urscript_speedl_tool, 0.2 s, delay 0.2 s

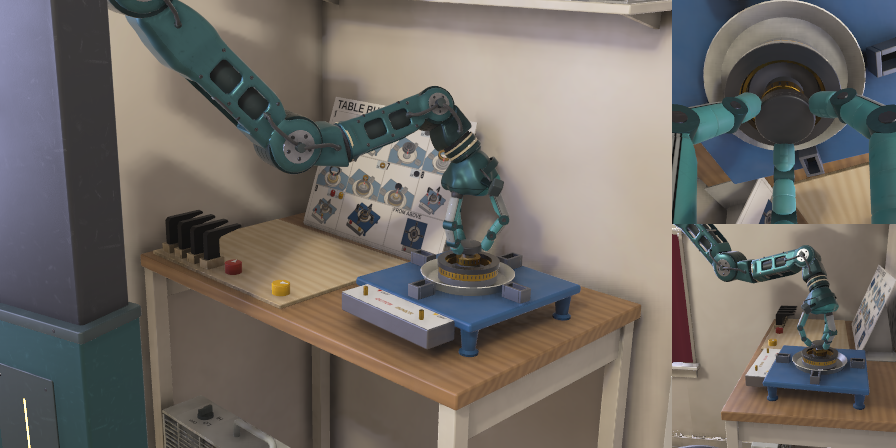R 230 512 1558, 1 100 0, -98 1 19, 42, tips 0 -29 152, 27 15 152, -25 14 152. Base. Camera 646, 0 29 96, 100 0 0

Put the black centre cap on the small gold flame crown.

speedl(in_tool([0.000, 0.000, 0.021, 0.00, 0.00, 0.00]), a=5)
rq_move(207)
set_thumb([0.000, 0.000, 0.000])
set_index([0.000, 0.000, 0.000])
set_middle([0.000, 0.000, 0.000])
set_base([0.000, 0.000, 0.00])
